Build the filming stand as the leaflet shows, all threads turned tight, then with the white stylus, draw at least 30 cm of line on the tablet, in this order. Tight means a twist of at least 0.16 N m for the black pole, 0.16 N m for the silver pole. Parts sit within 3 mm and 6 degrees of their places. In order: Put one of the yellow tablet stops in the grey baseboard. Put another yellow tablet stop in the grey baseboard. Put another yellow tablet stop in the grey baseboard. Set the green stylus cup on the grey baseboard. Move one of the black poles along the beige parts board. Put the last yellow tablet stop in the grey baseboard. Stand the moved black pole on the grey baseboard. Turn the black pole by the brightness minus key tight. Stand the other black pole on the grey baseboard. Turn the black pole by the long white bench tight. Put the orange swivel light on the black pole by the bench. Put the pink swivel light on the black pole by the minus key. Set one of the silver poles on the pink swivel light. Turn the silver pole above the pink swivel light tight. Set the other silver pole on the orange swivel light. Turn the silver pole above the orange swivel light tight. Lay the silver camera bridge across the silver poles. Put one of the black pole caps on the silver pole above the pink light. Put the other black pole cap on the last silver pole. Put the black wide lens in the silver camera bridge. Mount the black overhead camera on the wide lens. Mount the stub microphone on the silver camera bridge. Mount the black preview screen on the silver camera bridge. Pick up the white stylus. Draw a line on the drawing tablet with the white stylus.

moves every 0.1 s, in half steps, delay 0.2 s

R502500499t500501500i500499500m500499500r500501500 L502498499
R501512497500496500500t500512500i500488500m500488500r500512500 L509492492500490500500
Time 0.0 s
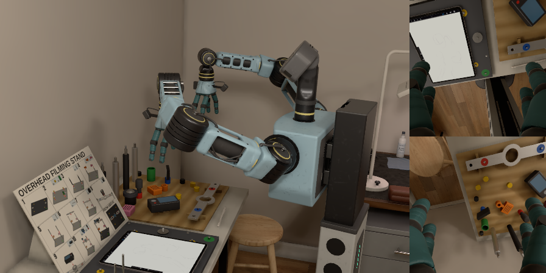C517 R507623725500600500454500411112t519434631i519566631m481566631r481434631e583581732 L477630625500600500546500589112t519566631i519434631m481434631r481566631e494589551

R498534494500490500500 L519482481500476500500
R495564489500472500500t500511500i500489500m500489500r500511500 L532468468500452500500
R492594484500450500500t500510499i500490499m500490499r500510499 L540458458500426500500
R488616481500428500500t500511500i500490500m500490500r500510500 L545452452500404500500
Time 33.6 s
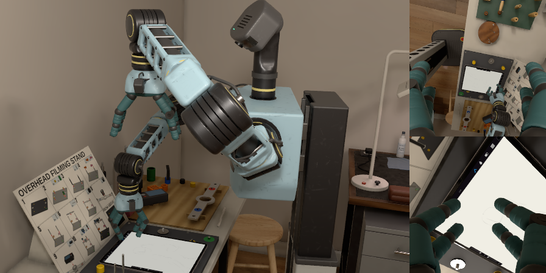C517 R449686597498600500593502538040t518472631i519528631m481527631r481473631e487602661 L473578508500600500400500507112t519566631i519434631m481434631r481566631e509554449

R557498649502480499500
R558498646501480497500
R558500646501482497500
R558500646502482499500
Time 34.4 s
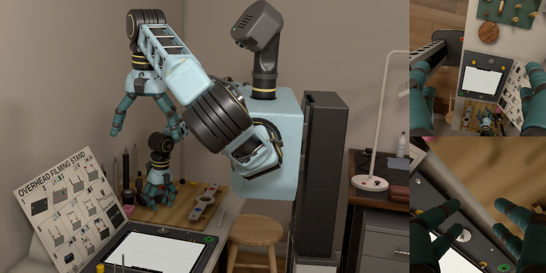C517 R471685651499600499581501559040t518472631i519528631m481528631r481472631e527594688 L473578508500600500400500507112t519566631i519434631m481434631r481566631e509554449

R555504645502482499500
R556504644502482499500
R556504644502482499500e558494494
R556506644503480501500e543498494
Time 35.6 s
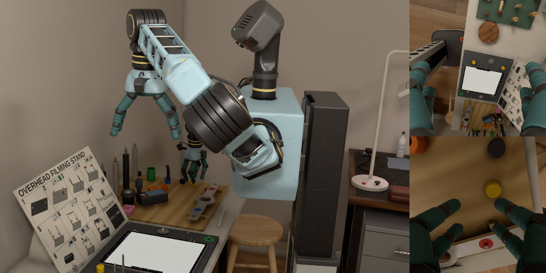C517 R499690724500600499559501581040t518472631i519528631m481528631r481472631e551590689 L473578509500600500400500507112t519566631i519434631m481434631r481566631e509554449

hold
hold
hold
hold
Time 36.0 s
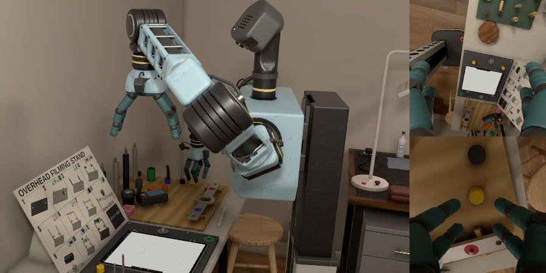C517 R501691728500600500558500582040t518472631i519528631m481528631r481472631e549591690 L473578509500600500400500507112t519566631i519434631m481434631r481566631e509554449

R501498497
R501498494
R502496492
hold
hold
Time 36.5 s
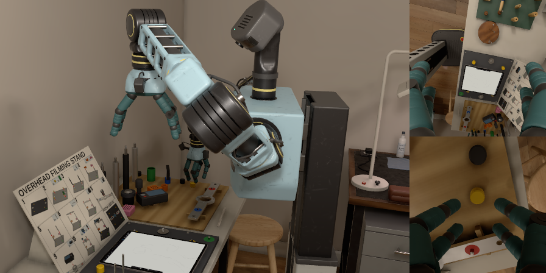C517 R501691728500600500558500582040t518472631i519528631m481528631r481472631e549591690 L473578509500600500400500507112t519566631i519434631m481434631r481566631e509554449

R502498499
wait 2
R502510499
R503528501500502500500
R503538501
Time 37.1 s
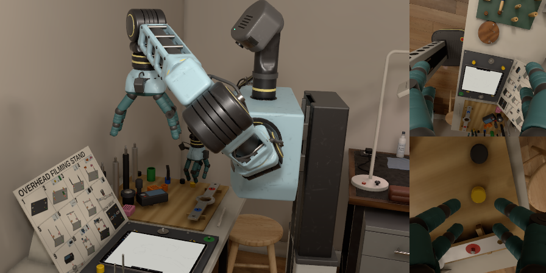C517 R501691727500600500558500582040t518472631i519528631m481528631r481472631e550591690 L473578509500600500400500507112t519566631i519434631m481434631r481566631e509554449

R503536501
R503522501
hold
hold
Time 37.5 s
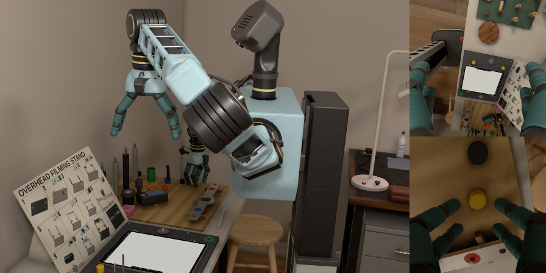C517 R501697728500600500558500581040t518472631i519528631m481528631r481472631e545592690 L473578509500600500400500507112t519566631i519434631m481434631r481566631e509554449

R501498497
hold
Rt500501500i500499500m500499500r500501500
R502500499t500512500i500488500m500489500r500512500
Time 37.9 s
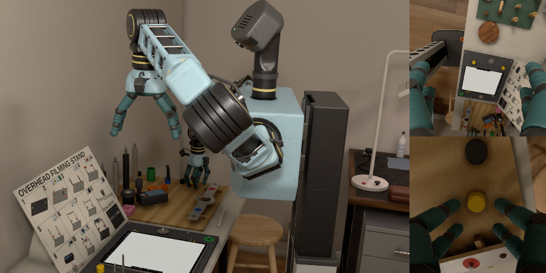C517 R501698728500600500558500581040t518472631i519528631m481528631r481472631e544592690 L473577509500600500400500507112t519566631i519434631m481434631r481566631e509554449

R502500499
Rt500512500i500488500m500489500r500512500
R501500497t501506498i500491497m500492498r500509497
Rt501520490i500469483m500470484r500530484
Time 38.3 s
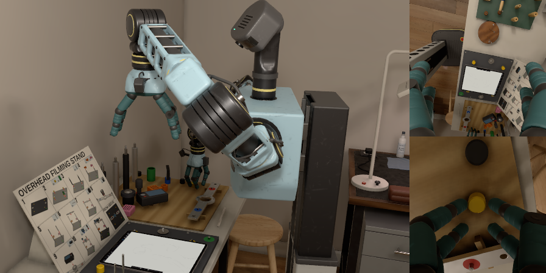C517 R501698728500600500558500581021t518482631i519519631m481520631r481481631e544592690 L473578509500600500400500507112t519566631i519434631m481434631r481566631e509554449

Rt500533478i500452461m500455464r500545463
R502498499t500537473i500450451m500456457r500543457
Rm500462463r500537463
R502488492t500536475i500449450m500462462r500537462
